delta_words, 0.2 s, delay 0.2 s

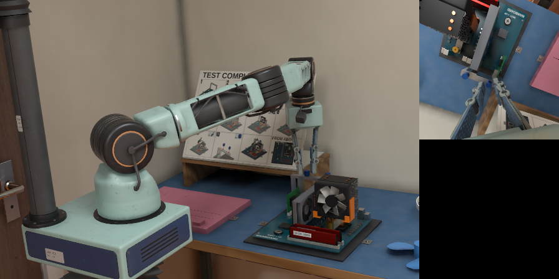R 228 603 1817, 1 100 1, -100 1 -5, 25. Base. Camera 726, -2 27 96, 100 8 0

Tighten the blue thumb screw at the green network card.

R up 9 B500500500
